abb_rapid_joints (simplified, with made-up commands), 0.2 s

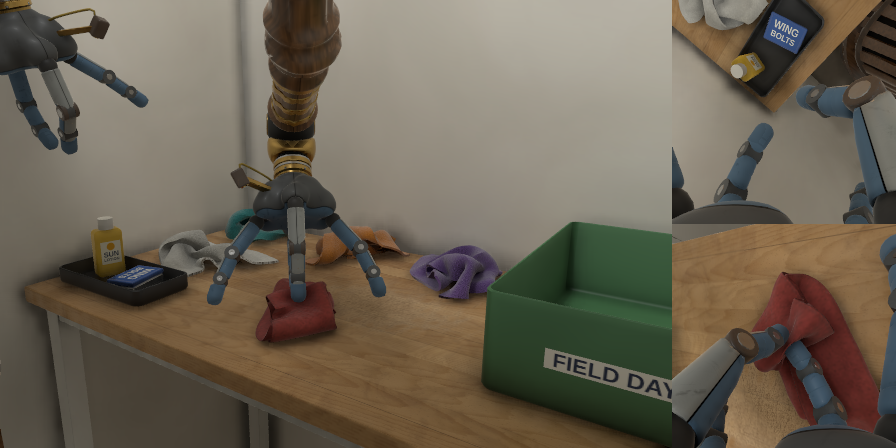R joints -16 25 -31 44 15 -104 2, 434 -45 50, -49 -38 -78, 62 47 -62, 0, tips 0 -6 180, 116 0 177, 1 14 176, -115 0 177. L joints -3 -39 11 139 9 -86 75, 320 301 257, 26 0 -97, -17 -98 -4, 41, tips 0 30 179, 146 0 158, 0 -30 179, -144 0 160. Torso joints 692. Base. Camera -181 -481 339, 83 50 -25, 52 -86 0
T_ROB_R: MoveAbsJ [-16.2,24.8,-31.0,43.7,14.7,-104.1,1.8], v10, fine, tool0;
T_ROB_R: g_MoveTo 0.4;
T_ROB_R: Set_thumb [0.0,-6.5,179.9];
T_ROB_R: Set_index [115.9,0.0,177.3];
T_ROB_R: Set_middle [0.9,13.5,175.7];
T_ROB_R: Set_ring [-115.1,0.0,176.7];
T_ROB_L: MoveAbsJ [-3.0,-38.6,11.4,138.7,8.5,-85.7,75.3], v10, fine, tool0;
T_ROB_L: g_MoveTo 40.7;
T_ROB_L: Set_thumb [0.0,30.0,178.7];
T_ROB_L: Set_index [145.8,0.1,157.5];
T_ROB_L: Set_middle [-0.1,-30.2,178.9];
T_ROB_L: Set_ring [-143.6,0.0,159.7];
Set_torso [692.0];
Set_base [0.0,0.0,0.0];

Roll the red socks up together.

T_ROB_R: MoveAbsJ [-18.3,27.5,-30.0,37.5,16.8,-102.2,2.4], v150, fine, tool0;
T_ROB_R: g_MoveTo 0.0;
T_ROB_R: Set_thumb [0.0,19.4,161.8];
T_ROB_R: Set_index [116.3,0.0,177.1];
T_ROB_R: Set_middle [-0.2,-14.7,157.0];
T_ROB_R: Set_ring [-115.2,0.0,176.7];
T_ROB_L: MoveAbsJ [-3.0,-38.7,11.4,138.8,8.6,-85.6,75.3], v10, fine, tool0;
T_ROB_L: g_MoveTo 40.4;
T_ROB_L: Set_thumb [0.0,30.2,178.8];
T_ROB_L: Set_index [145.8,0.1,157.6];
T_ROB_L: Set_middle [-0.1,-30.4,178.9];
T_ROB_L: Set_ring [-146.9,0.0,156.5];
Set_base [0.0,0.2,0.0];
